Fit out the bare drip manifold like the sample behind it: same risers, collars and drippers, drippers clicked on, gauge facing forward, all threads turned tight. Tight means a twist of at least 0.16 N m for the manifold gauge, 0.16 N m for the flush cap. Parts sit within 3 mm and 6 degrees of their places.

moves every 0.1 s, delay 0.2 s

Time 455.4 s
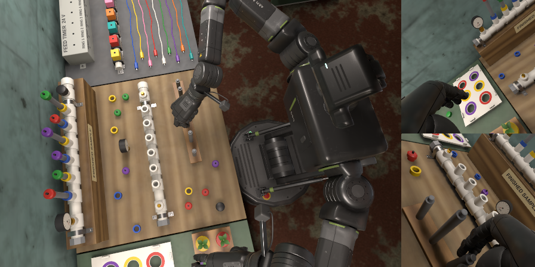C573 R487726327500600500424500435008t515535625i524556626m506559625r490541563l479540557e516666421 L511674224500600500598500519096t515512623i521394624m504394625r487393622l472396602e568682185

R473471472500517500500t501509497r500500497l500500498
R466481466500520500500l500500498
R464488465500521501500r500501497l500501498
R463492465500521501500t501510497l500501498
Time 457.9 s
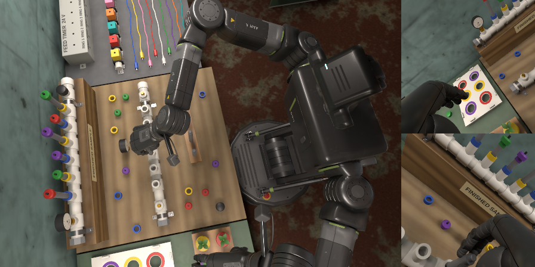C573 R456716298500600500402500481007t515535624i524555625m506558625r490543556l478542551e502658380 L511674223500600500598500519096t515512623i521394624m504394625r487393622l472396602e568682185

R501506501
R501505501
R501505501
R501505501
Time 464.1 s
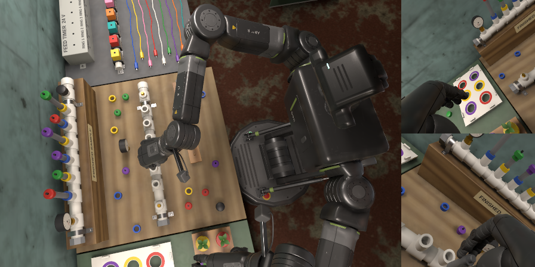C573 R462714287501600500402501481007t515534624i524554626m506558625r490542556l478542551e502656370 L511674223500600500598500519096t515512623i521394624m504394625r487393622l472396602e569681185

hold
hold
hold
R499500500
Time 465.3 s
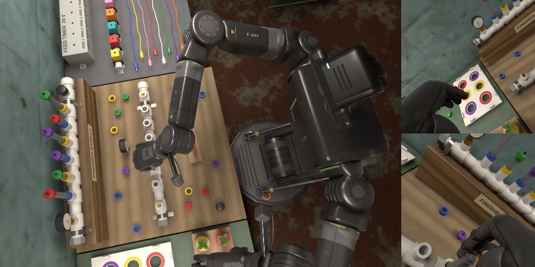C573 R459715285500600500402500481007t515534624i524555626m506558625r489543556l478542551e501657367 L511674223500600500598500519096t515512623i521394624m504394625r487393622l472396602e569681185

R501505501
R502506501
R501506501
R501506501
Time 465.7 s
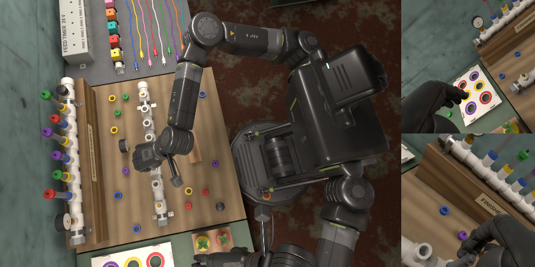C573 R458717284500600500402500481007t515534624i524555626m506558625r489543556l478542551e501658367 L511674223500600500598500519096t515512623i521394624m504394625r487393622l472396602e569681185

R501505501
R501505501
R501505501
R501505501
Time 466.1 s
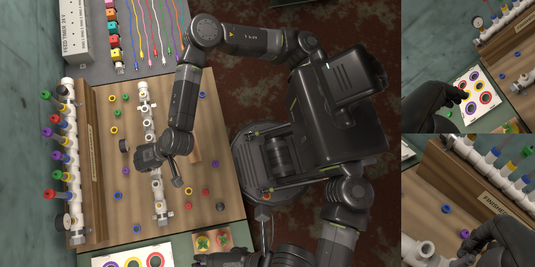C573 R458720284500600500402500481007t515534624i524555626m506558625r489543556l478542551e500660367 L511674223500600500598500519096t515512623i521394624m504394625r487393622l472396602e569681185

R501504501
hold
hold
hold
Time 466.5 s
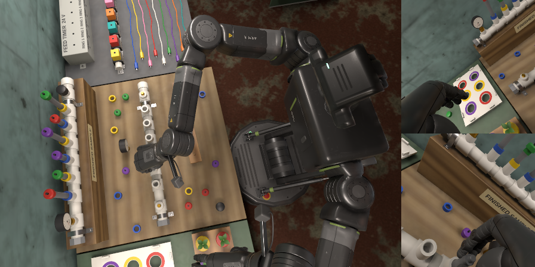C573 R458722284500600500402500481007t515534624i524555626m506558625r489543556l478542551e500661367 L511674223500600500598500519096t515512623i521394624m504394625r487393622l472396602e569681185

hold
Li499500500m500508500r500503501
Li497500500m500530494r500525500l501510505
Li495500500m501553474r501555484l504540505
Li495500500m502551453r502558458l507562483
Lm502529457r502537446l506551456
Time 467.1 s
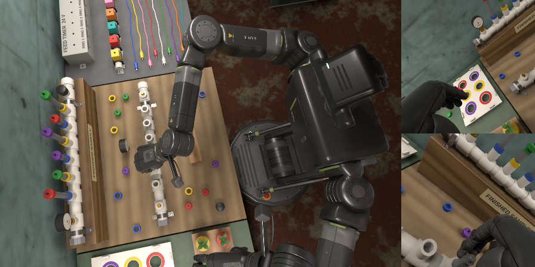C573 R458722284500600500402500481007t515534624i524555626m506558625r489543556l478542551e500661367 L511674223500600500598500519096t515512623i520394624m504406625r487401623l472398603e569681185

Lm501509476r501512463l503524456
Lm500501492l500502474
Lr500500496l500500494
Rt501508498i499495499m500496499 L500501503t500497501i500509502m500500499l500499497
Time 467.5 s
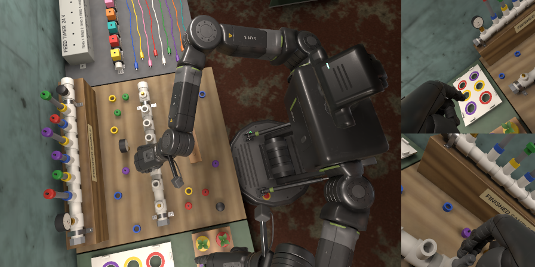C573 R458722284500600500402500481007t515534624i524555626m506558625r489543556l478542551e500661367 L511674223500600500598500519072t515512623i515395624m506456576r490460570l479462569e569681185

R501500502t500502500i500499500m500499500 L497509508501502500500t500491502i500514502e504503498
Rt500499500i500501500m500501500e501498498 L493520515503504500500t500489501i500516501e509504496
Rt500499500 L489533523506506500500t500488500i500512500e515506494
Rt500498499i500502499m500502499 L486541528509508499500t500490500i500511500e513512495
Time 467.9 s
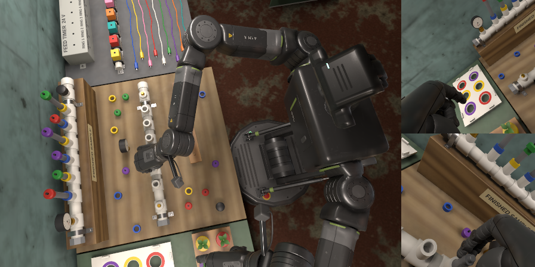C573 R458722285500600500402500481009t515533625i524555626m506559626r489543556l478542551e500661367 L510676225500600501598500517060t515506625i515406626m506456574r490460566l478461560e570682185

Rt500498500i500503500m500502500 L484546531511511499500t500489500i500512500
Rt500494500i500509500m500507500r500499502l500499501 L483546531512512499500t500488500i500506500
Rt500493500i499512500m500508500r500499504l501498503 L483547531513513500500t500489500i500505500
R501497501t500496500i500508499m500506500r500498507l501498506 L483547531513513500500t500501500i500502500e500531503
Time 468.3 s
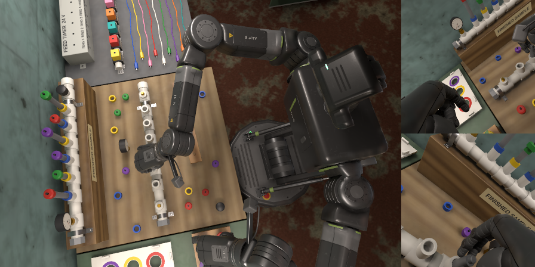C573 R458722285500600500402500481013t515531624i524557626m506561625r489543556l478542551e500660367 L505690234502599511600497508042t515494625i515419626m506456574r490460566l478461560e573686184

R501487500m500502500l500500504 L483547531513514500500t501486498i502520496m500500499r500500498l501500498
R501476502r500500504l500500502 L482547532513514500500t500499500i500501500m500500501r501500500l501500499
R502465506r500500502l500500502 L482547531513513500500t499496500m500500501
R505463514t500498500i500502500m500502500r500500502 L483547531512512500500m500500501r500500501
